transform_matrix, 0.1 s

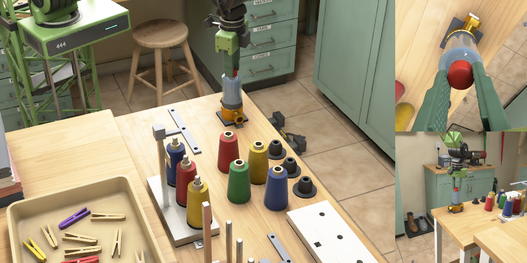R 880 110 147, 0 0 -100, -42 91 0, 27. Base. Camera 1866 -765 930, -64 49 -60, 63 78 -4
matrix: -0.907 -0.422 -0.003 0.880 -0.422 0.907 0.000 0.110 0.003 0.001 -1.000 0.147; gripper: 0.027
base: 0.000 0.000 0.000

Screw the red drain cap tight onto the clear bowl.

matrix: -0.942 -0.335 -0.003 0.879 -0.335 0.942 0.000 0.110 0.003 0.001 -1.000 0.147; gripper: 0.000
